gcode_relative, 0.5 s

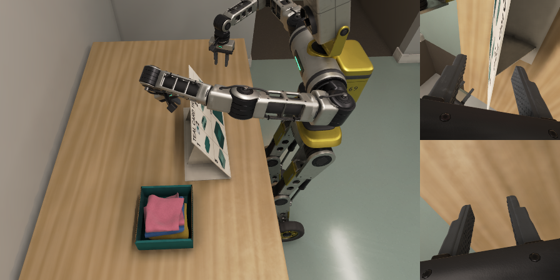R 345 -346 170, -1 0 -100, 93 -36 -1, 40. L 516 41 321, -46 -35 -82, 89 -13 -45, 55. Base. Camera 484 865 1128, -4 -61 -79, -100 7 0

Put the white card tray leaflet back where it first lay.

T2 G91 G1 X-8.4 Y20.8 Z12.0 A0.9 B-2.9 C-7.8 S54.8
